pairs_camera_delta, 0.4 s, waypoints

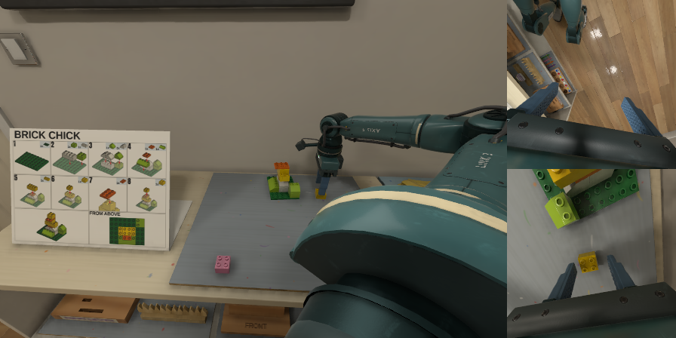R 224 55 661, -1 85 53, 14 -52 84, 54. L -392 227 -38, 0 85 53, -66 40 -64, 110. Base. Head -49 32. Camera 447, 0 -85 -53

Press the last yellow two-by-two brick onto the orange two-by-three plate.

R: position x=+1 y=+6 z=+0 rotation rx=+0.0 ry=+0.0 rz=-0.1 | base forward=+0 left=+0 turn_left=+0.0
